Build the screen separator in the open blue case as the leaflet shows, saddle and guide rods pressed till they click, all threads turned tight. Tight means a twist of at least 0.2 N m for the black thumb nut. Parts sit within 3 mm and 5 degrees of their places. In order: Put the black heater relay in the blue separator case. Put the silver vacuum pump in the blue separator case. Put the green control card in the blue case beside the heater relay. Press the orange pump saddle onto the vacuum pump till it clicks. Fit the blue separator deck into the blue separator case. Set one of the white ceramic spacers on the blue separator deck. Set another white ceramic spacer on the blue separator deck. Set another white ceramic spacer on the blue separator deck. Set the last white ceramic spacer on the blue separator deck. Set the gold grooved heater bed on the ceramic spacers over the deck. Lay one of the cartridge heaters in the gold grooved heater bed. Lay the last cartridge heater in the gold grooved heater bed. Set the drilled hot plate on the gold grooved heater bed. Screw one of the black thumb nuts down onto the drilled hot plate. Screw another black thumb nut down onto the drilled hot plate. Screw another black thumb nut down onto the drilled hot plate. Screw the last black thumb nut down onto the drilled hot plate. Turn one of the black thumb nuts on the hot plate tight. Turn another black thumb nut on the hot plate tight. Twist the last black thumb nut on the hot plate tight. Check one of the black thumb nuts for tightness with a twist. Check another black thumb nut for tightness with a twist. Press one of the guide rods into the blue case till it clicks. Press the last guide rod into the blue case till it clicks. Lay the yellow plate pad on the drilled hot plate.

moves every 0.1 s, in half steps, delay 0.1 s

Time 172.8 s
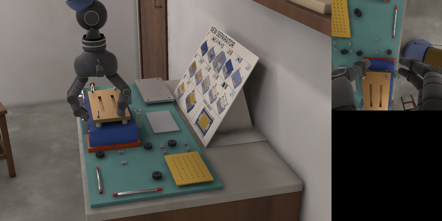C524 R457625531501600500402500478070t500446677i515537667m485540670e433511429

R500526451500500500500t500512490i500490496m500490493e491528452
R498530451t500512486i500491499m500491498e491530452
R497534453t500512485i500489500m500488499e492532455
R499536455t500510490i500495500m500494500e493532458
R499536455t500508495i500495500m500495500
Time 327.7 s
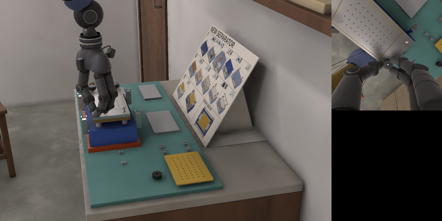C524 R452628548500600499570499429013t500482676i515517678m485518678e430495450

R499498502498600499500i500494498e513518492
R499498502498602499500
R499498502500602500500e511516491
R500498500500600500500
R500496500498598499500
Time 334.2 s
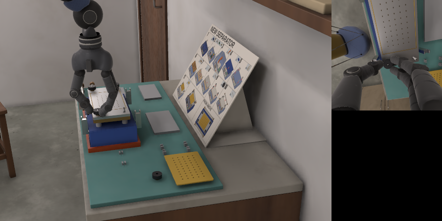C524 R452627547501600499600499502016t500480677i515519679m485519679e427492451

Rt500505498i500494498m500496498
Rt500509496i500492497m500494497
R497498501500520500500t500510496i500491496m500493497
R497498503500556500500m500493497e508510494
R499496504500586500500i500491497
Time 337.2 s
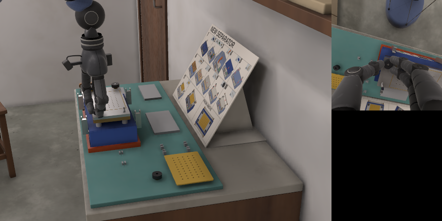C524 R453628547500600499467501595012t500482677i515517678m485518678e440511443

R494498500500598500500e507516492
R495498502500598500500
R495498502498598499500t500505498i500495499m500496499e510512497
R495498502499598502500t500501500i500499500m500499500
R495498502499594502500t500498500i500501500m500501500e506512496
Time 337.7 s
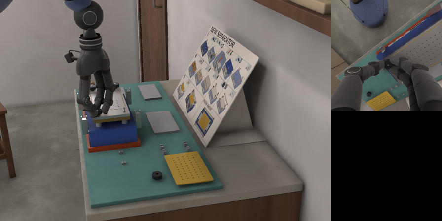C524 R452628547500600500553500585013t500483677i515518678m485518678e442514442

R497498503500564500500t500497500i500502500m500503500
Rt500496500i500504500m500504500
Rt500496500m500504500
Ri500504500
R497498501500496500500t500498500i500501500m500501500
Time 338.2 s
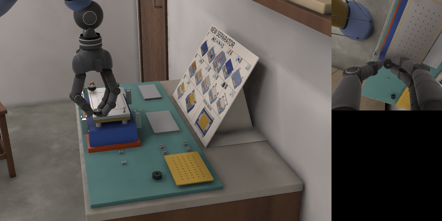C524 R452628547500600500585500552021t500478677i515521678m485522678e443515442

R497496501500464500500
R499496502500426500500t500499500
R501496503500406500500e494488504
R499496502500402500500
R499496502501402498500
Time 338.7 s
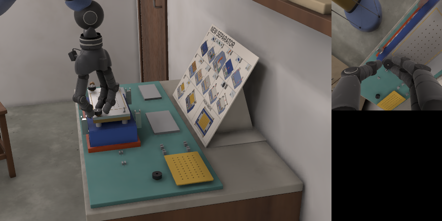C524 R452628547500600500555500584024t500476677i515523678m485523678e442514442

R499498502501402498500e494492500
R499498502500402500500
R499496502500402500500e490488503
R499498502500402500500
R499498502500402500500e493490502
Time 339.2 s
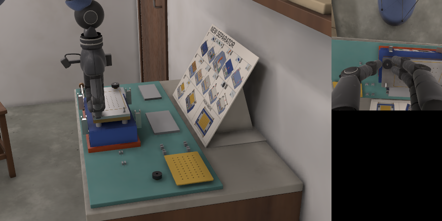C524 R453628547500600500469500595024t500476677i515523678m485523678e440511443

R499498504500402500500
R499496504500402500500e494490500
R499498502500402500500
R499498502501402498500e492490499
R497498503502404501500
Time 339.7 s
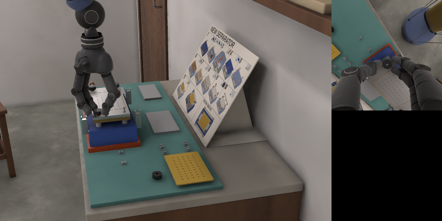C524 R453628547500600499407500536024t500476677i515523678m485523678e438508444

R497496503500402500500e491488501
R497498503500402500500
R496496505500402500500e492486504
R497498503502402501500
R497498503500402500500e490486503
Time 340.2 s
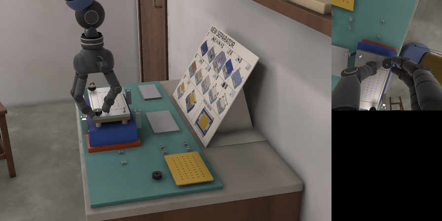C524 R453628548500600499413500450024t500476677i515523678m485523678e436504446

R497498501500402500500
R497496503500402500500e490486503
R495498502502402501500
R495498502502402501500e491488501
R497496501501402498500
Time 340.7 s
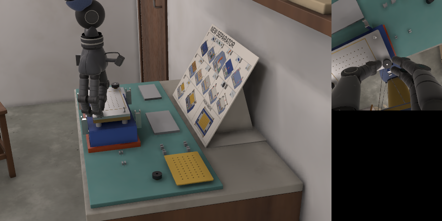C524 R453628548499600499485499401024t500476677i515523678m485523678e434500448

R497496501501402498500e490484505
R496498501500402500500
R496498501500402500500e490488505
R496498501500402500500
R496496501500402500500t500504500i500496500m500496500e489488502
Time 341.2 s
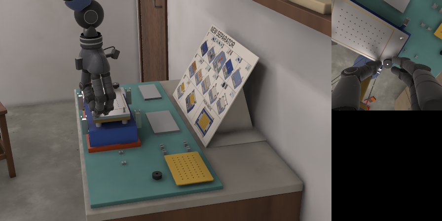C524 R452628548500600499568499426024t500476677i515523678m485523678e431496450

R496498501500402500500t500506500i500494500m500495500
R496498499500402500500m500495500e490488505
R496498499500420500500t500506500i500494500m500495500
R496496501500458500500t500501500i500499499m500495500
R497498501500488500500t500503499i500496499m500498500
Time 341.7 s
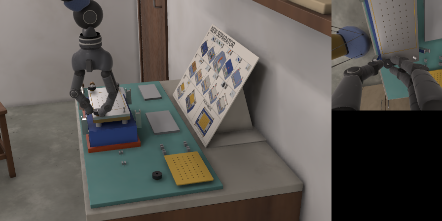C524 R452628547500600499600500502016t500481677i515519679m485518678e427492451

Rt500505497i500493497m500496498
Rt500509496i500491497m500494497
Rt500507497i500493497m500495497
Rm500496498
R495496502
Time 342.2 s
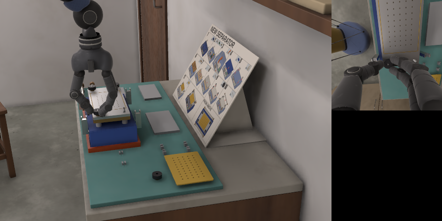C524 R452628547500600499600500507013t500482677i515518679m485517678e427492451

Ri500493498
Rt500507498m500494499
Rt500508497i500491497m500493498
hold
R497496503500504500500t500508497i500490497
R497496503500536500500e506506496
R497496503500572500500
R498496506500594500500e514518490
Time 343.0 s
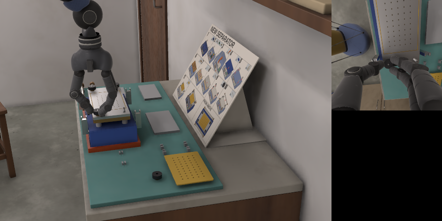C524 R452628547500600499600500497013t500482676i515518679m485518678e428492451

R498498506500598500500
R499496504500600500500e513518492
R499496504500598500500
R499498504500598500500e513518492
R499498502500598500500
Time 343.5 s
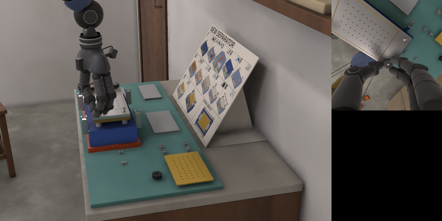C524 R452628548500600500562500422013t500482677i515518679m485517678e431496449

R499496502498598499500e513518492
R499498502498598499500e513516494
R499498502500598500500
R498496499500598500500e510518489
R498498499500598500500
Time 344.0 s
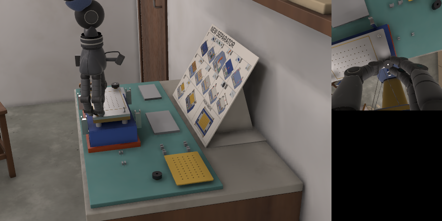C524 R453628548500600500478500402013t500482677i515518679m485517678e434501448

R498498499498598499500e511516493
R498498499498598499500
R498498499500598500500i500494498e509514493
R499498497500598500500
R497498497500598500500
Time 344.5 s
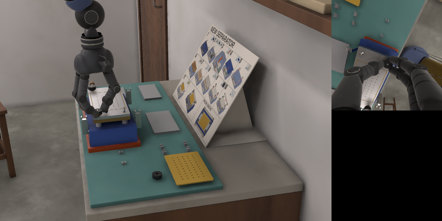C524 R453628548501600500410500456013t500481677i515517678m485516678e436504446

R496498499498598499500e511518491
R496498499497598501500e508512494
R494498498499598502500
R494498498500598500500e508516490
R494498498498598499500
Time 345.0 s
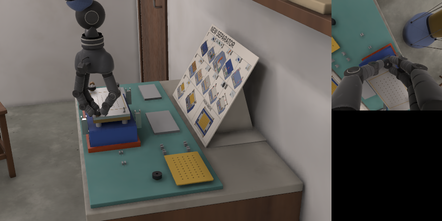C524 R453628547500600500409500542013t500481677i515516678m485516678e439508444

R494498500498598499500e508514494
R494498500500596500500
R494498500500576500500
R496498501500552500500i500498499m500490497e505508498
R499498502500536500500
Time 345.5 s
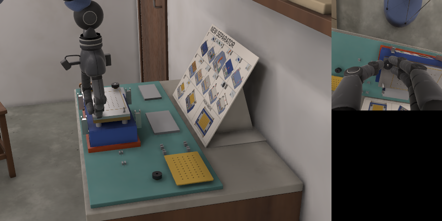C524 R452628547501600500469500595013t500481677i515514678m485520679e440511442

R499498502500532500500
R497498501500494500500i500501500m500487495
hold
Rm500489496
hold
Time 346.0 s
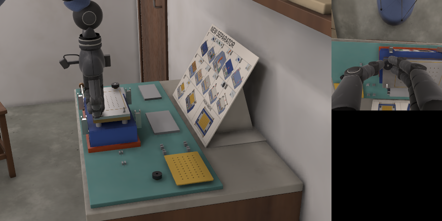C524 R452628547501600500479500598012t500482677i515513677m485521679e441512442

hold
R499496502t500506498m500492498
R499494502t500502499m500498499
Rt500499500i500501500m500501500
Rt500497500i500502500m500502500
Rt500496500i500504500m500503500
Rt500495500i500506500m500504500
Ri500508500m500503499
Ri500508500m500499499
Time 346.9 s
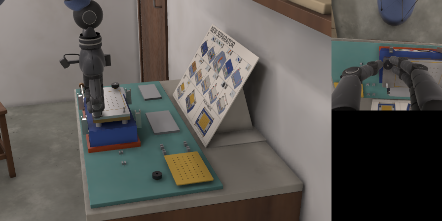C524 R452627547500600500479500598020t500478677i515517678m485525679e440511442

R497494501i500505500m500497499
R497480501i500502501
R498468499500496500500t500498500m500499500e486484493
R507472492500482500500
R520484479500466500500
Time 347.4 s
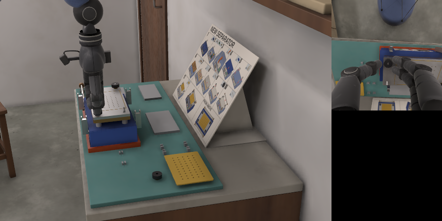C524 R452624546500600500478500598026t500476677i515524678m485524678e439510442

R533502465500446500500
R543514454500430500500e491510465
R547520451501422498500e489510464
R547520451499420497500e491514465
R547520451499420497500e495516466
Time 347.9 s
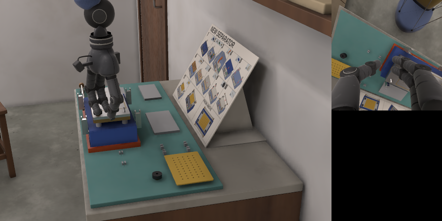C524 R462625537500600500433500575027t500474677i515524678m485524678e436510434

R549524451499420497500e494516468
R549524449501420498500e495516471
R547526449501420498500e493516470
R547524451499420497500e496514475
R547526451499420497500e497516478
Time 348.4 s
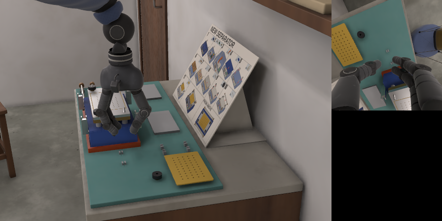C524 R475632523500600500401500511027t500474677i515524678m485524678e434514426

R547526451499420497500e498514480
R547526449501420498500e496512480
R547526449501420498500e499512485
R547526451499422497500e501518484
R540526459499432497500e512540477
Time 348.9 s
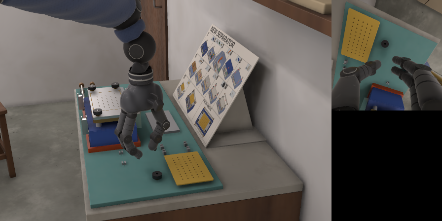C524 R488640509500600501418500442027t500474677i515524678m485524678e433516421

R530524468501448498500e517560468
R517524481501470498500e519558475
R504524493498488499500e515542486
Re510524495
R497502503
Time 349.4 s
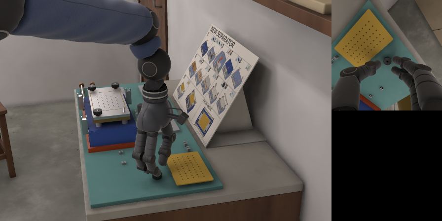C524 R495647502500600501447501415027t500474677i515524678m485524678e436527416

hold
hold
hold
R497498501
R497506501
R499516502501498498500
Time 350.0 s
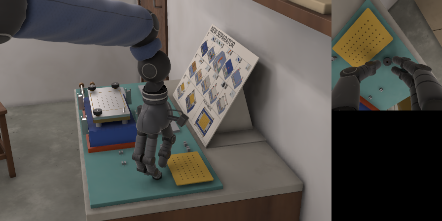C524 R495648502500600500447500415027t500474677i515524678m485524678e436528416

R499520502
R497518501500500500500
R497510503
hold
Ri500501500
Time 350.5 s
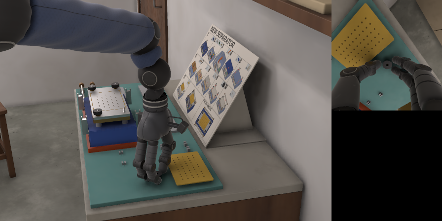C524 R495652502500600500447500415027t500474677i515524678m485524678e438530416

Rt500505500i500495500m500496500
Ri500494500m500495500
Rt500505500m500495500
Rt500505500i500493499m500495500
Rt500505500i500492499m500495500
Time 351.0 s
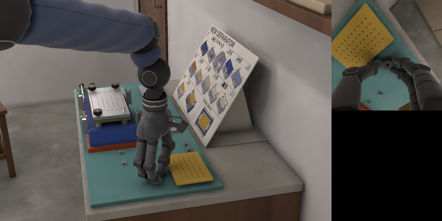C524 R495652502501600500447500415020t500479677i515523679m485519678e438530416

Rt500505500m500495500
Rt500500499i500497500m500500499
R497500501t500504498i500496498m500497498
Rt500508496i500493497m500494497
Rt500511496i500491496m500492497
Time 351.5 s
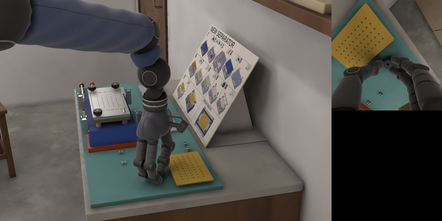C524 R495652502501600500447500415015t500481677i515520679m485517678e438530416

hold
Rm500492498
Ri500492498
hold
hold
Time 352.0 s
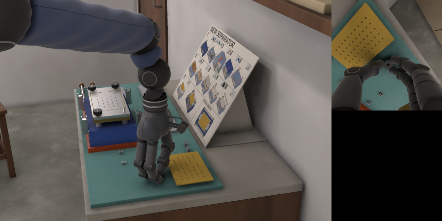C524 R495652502500600500447500415013t500483676i515519678m485517678e438530416

R497482503
R496468505500496500500
R490460518500480500500
R482462534500462500500
R474462550498444499500e502466532
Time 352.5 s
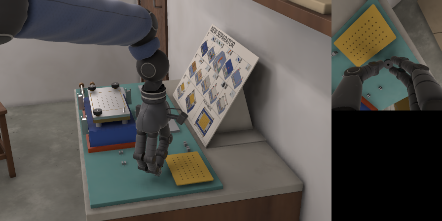C524 R494647504500600500456501410013t500483676i515519678m485517678e437528416

R468460563500432500500e503460541
R464458568500426500500e502460543
R466458567500424500500e502462543
R465460564500424500500e501464545
R466458567500426500500e499464546
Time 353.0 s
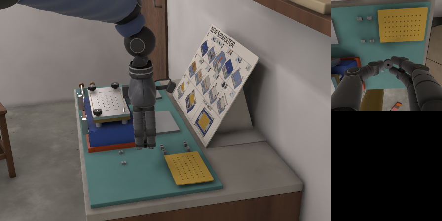C524 R486637520501600500518500402013t500483676i515519678m485517678e437517427

R465460566501426503500e497464546
R465462566501426503500
R466462567500424500500
R466464567500424500500
R467466565502426501500
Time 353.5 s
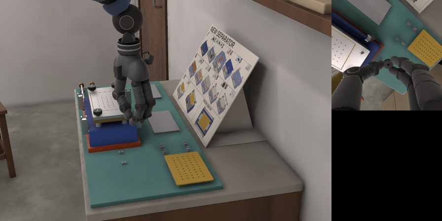C524 R478627537500600499576499435013t500483676i515519678m485517678e436506440

R468472561502430501500e494470547
R471478553499438502500e494472547
R476484545500450500500e498482537
R483494530502468501500e500494519
R490500516502484501500e504500508
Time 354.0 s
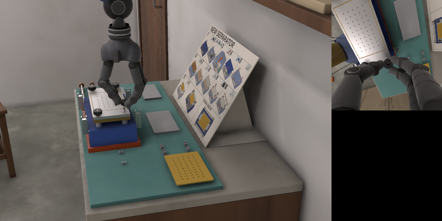C524 R471622551500600499599500485013t500483676i515519678m485517678e434498453

R496500507500494500500e506506502
R497498503500498500500e504506499
hold
hold
R497498501
R498502499
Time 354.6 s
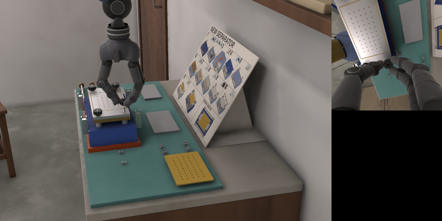C524 R470623552500600500599500490013t500483676i515519678m485517678e434498454

R498504499
R498504499
R497504501
R497506501t500508497m500491496
R497506501
